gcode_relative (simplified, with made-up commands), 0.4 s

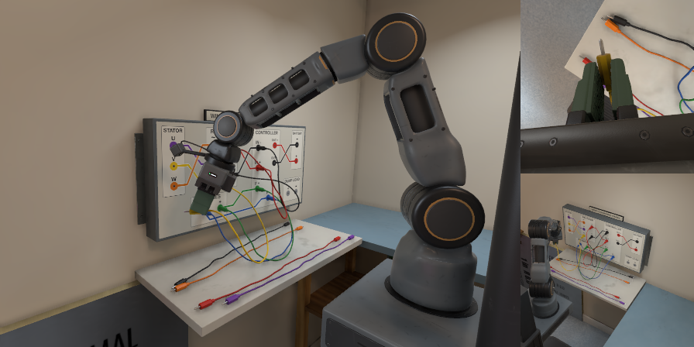R 470 252 208, 28 27 -92, 71 -70 1, 12. Base. Camera -62 615 378, 69 -71 -15, -72 -70 3

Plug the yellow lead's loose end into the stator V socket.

G91 G1 X29.4 Y-3.5 Z29.7 A0.4 B-0.6 C-16.0 S0.0
